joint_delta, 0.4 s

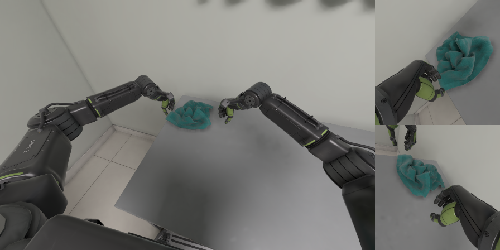R joints 70 24 -67 82 57 -66 22, 597 -46 872, -1 1 -100, 85 53 0, 26, tips 15 26 125, 21 68 125, 4 67 125, -12 68 121, -27 70 110. L joints 72 45 -75 80 64 -56 22, 620 243 843, -1 1 -100, -96 27 1, 26, tips 15 -26 124, 21 -67 126, 4 -68 125, -13 -68 122, -28 -70 109. Torso joints 356. Base. Head 13 47. Camera 102 19 1325, 66 15 -73, 23 -97 0

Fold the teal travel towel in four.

R495369487307508576391501i500500500m500500500r500500500l500500500 L483458504409548543382499t500500500i500500500m500500500r500500500l500500500
